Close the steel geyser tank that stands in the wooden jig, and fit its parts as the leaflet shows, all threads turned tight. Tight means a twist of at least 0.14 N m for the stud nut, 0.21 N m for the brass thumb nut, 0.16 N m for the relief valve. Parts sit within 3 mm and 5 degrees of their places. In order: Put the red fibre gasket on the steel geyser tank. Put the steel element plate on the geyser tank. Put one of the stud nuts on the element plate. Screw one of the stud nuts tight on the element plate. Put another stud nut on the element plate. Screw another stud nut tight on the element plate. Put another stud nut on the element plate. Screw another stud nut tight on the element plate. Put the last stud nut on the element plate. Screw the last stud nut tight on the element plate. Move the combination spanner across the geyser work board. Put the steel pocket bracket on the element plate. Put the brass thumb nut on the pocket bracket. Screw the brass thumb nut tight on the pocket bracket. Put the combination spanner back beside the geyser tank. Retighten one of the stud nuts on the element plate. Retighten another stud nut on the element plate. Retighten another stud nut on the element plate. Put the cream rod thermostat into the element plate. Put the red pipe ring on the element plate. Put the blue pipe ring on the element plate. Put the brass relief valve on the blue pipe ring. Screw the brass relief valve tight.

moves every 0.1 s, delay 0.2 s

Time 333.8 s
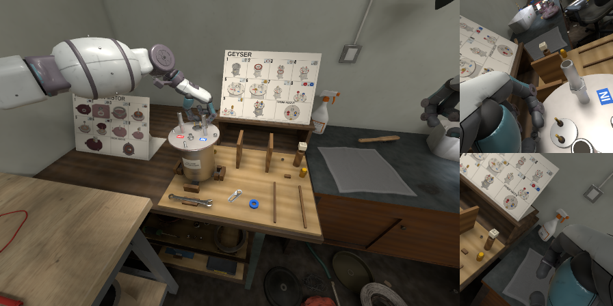C540 R619553331500600500498500600011t524536633i526580636m509554593e670529206 L472590405499600500402499481002t515459633i536428635m509444587e376529317 E511540

Lt505497499i497503499
Lt502493499i500507499
Lt501491498i501508498
Lt499493499
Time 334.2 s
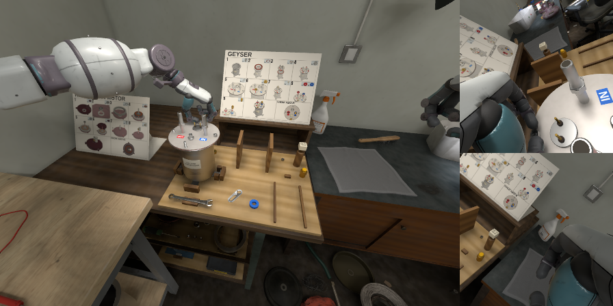C540 R619553331500600500498500600011t524536633i526580636m509554593e670529206 L472590405499600500402499481004t525460633i527427635m509444587e376529317 E511540

Li501506498
Lt498494498
Lt498493497i503506497
Lt497493497
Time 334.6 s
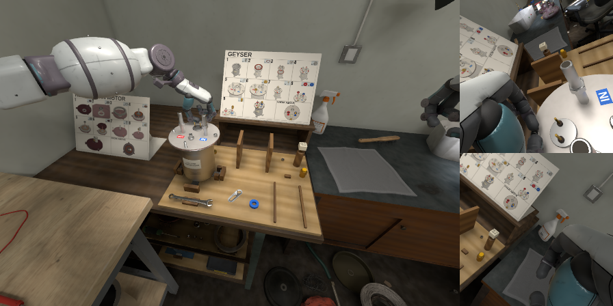C540 R619553331500600500498500600011t524536633i526580636m509554593e670529206 L472589405499600500402499481000t524458634i528430636m509444587e376529317 E511540

Lt496492497i503507497
Lt497492498i502507498
Lt498491498i502507497
Lt499491498i501507497
